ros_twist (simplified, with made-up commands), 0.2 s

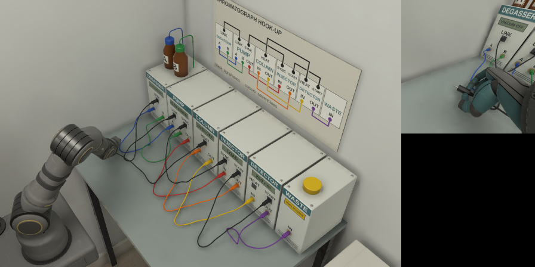R 408 255 30, -16 44 -88, 94 34 0, 3, tips 15 27 90, 15 49 92, 6 37 55. Base. Camera 20 -854 1163, 44 59 -68, 79 -61 -1

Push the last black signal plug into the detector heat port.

twist: {linear: {x: 0.000, y: 0.000, z: 0.000}, angular: {x: 0.00, y: 0.00, z: 0.00}}
gripper: {position: 0.000}
thumb: {thumb_x: 0.000, thumb_y: 0.000, thumb_z: 0.000}
index: {index_x: 0.000, index_y: 0.000, index_z: 0.000}
middle: {middle_x: 0.000, middle_y: 0.000, middle_z: 0.000}
cmd_vel: {linear: {x: 0.000, y: 0.000}, angular: {z: 0.00}}
